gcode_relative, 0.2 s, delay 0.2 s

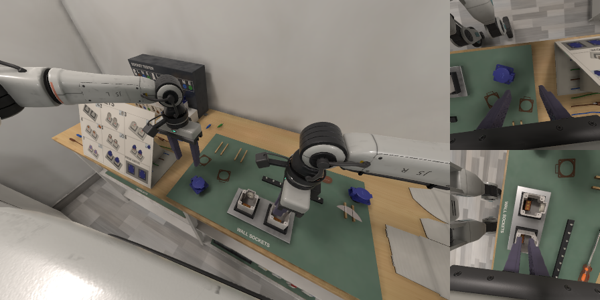R 357 -71 111, 0 0 -100, 99 -10 0, 16. L 437 264 115, -1 1 -100, 11 99 0, 68. Base. Camera 145 24 546, 64 21 -74, 31 -95 0

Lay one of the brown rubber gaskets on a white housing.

T1 G91 G1 X-2.1 Y-9.7 Z-0.9 A0.0 B0.0 C-1.7 S16.2
T2 G91 G1 X6.9 Y-11.8 Z-0.3 A0.2 B0.2 C-1.2 S67.9
M100 (base) 0.0 0.0 1.3
